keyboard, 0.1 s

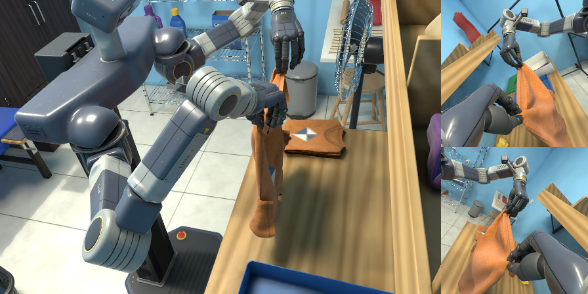R 30 488 640, 14 97 21, 56 -25 79, 0, tips 14 41 125, 22 52 126, 3 50 126, -12 47 122, -28 49 109. L 99 488 861, -1 97 -25, -1 25 97, 0, tips 17 -39 125, 22 -53 126, 7 -50 126, -13 -47 122, -28 -49 109. Base. Camera 922, -8 65 76, 99 12 0

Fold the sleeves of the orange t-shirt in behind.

R> r1 w1 L> a1
